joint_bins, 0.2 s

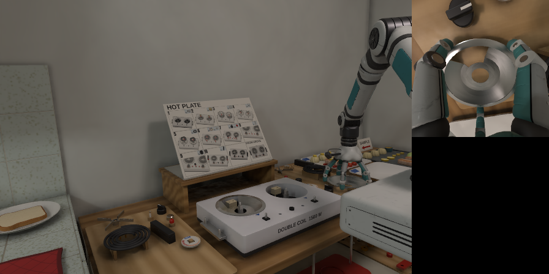R joints 39 46 91 0 43 30, 519 -369 37, 0 0 -100, 36 -93 0, 155, tips 0 -86 147, 81 -27 147, 50 69 146, -50 69 147, -81 -27 146. Torso joints 694. Base. Camera -144 675 446, 86 -49 -18, -50 -86 -5

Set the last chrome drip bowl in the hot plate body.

128 128 128 128 128 128 224 128 131 129 124 130 129 126 124 129 130 125 129 131 130 129 128 128 128 128
